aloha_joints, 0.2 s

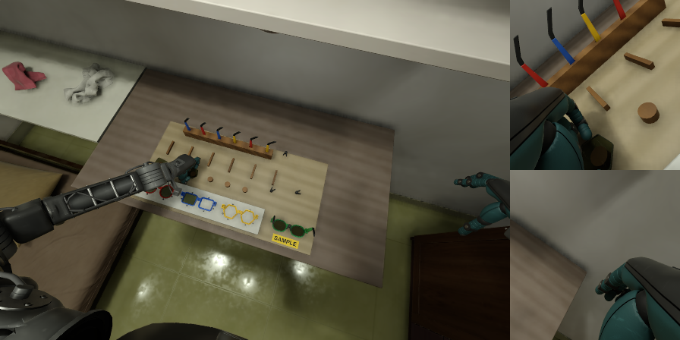R joints 72 98 -77 128 -113 54 -142, 449 -409 341, 0 0 -100, 100 0 0, 96, tips 15 -12 123, 21 106 124, 4 106 125, -13 107 122. L joints 1 65 -43 104 21 -30 45, 423 346 17, 0 0 -100, -98 19 0, 23, tips 16 -20 107, 17 -73 108, 7 -43 70, -10 -40 62. Torso joints 463. Base. Head 17 69. Camera 213 17 821, 35 11 -93, 30 -96 0
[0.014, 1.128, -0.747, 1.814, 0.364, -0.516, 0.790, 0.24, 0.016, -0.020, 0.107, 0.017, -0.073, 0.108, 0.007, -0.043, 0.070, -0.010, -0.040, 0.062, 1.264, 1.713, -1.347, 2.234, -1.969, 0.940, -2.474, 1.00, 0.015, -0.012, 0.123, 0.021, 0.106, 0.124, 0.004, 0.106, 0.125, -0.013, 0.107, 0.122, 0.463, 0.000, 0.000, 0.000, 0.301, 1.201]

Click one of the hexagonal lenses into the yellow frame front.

[0.013, 1.152, -0.740, 1.842, 0.377, -0.528, 0.795, 0.09, 0.017, -0.025, 0.106, 0.018, -0.067, 0.107, 0.006, -0.043, 0.068, -0.010, -0.040, 0.059, 1.264, 1.713, -1.347, 2.234, -1.970, 0.940, -2.473, 1.00, 0.015, -0.012, 0.123, 0.021, 0.106, 0.124, 0.004, 0.106, 0.125, -0.013, 0.107, 0.122, 0.463, 0.000, 0.000, 0.000, 0.301, 1.201]
